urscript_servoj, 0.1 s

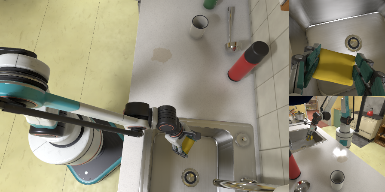R joints 42 15 140 -16 64 -145, 407 -423 943, 15 -48 -87, -96 -30 -1, 71. Torso joints 47. Camera 207 -381 1897, 20 25 -95, 77 -64 0
servoj([0.7311, 0.2582, 2.4472, -0.2841, 1.1215, -2.5348])
rq_move(103)
set_torso([0.047])

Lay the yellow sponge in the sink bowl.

servoj([0.7751, 0.3891, 2.5506, -0.2823, 1.1228, -2.5581])
rq_move(104)
